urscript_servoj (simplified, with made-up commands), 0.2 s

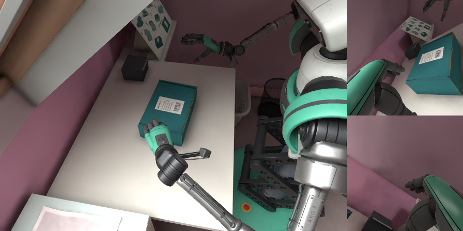R joints 22 82 -46 124 104 41 -38, 538 -243 892, 84 26 -47, 46 13 88, 96, tips 15 -12 123, 21 104 125, 4 106 126, -13 107 122, -28 104 102. L joints 7 58 6 118 97 -53 -41, 490 233 871, 26 -33 -91, -54 73 -42, 96, tips 15 13 123, 21 -106 124, 4 -106 125, -12 -107 121, -28 -104 102. Torso joints 181. Base. Camera 299 611 1539, 22 -58 -78, -94 -34 -2
right: servoj([0.3845, 1.4294, -0.7948, 2.1603, 1.8178, 0.7240, -0.6625])
right: rq_move(0)
right: set_thumb([0.015, -0.012, 0.123])
right: set_index([0.021, 0.104, 0.125])
right: set_middle([0.004, 0.106, 0.126])
right: set_ring([-0.013, 0.107, 0.122])
right: set_little([-0.028, 0.104, 0.102])
left: servoj([0.1138, 1.0038, 0.1114, 2.0510, 1.6925, -0.9197, -0.7199])
left: rq_move(0)
left: set_thumb([0.015, 0.013, 0.123])
left: set_index([0.021, -0.106, 0.124])
left: set_middle([0.004, -0.106, 0.125])
left: set_ring([-0.012, -0.107, 0.121])
left: set_little([-0.028, -0.104, 0.102])
set_torso([0.181])
set_base([0.000, 0.000, 0.0000])

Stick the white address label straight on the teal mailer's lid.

halt
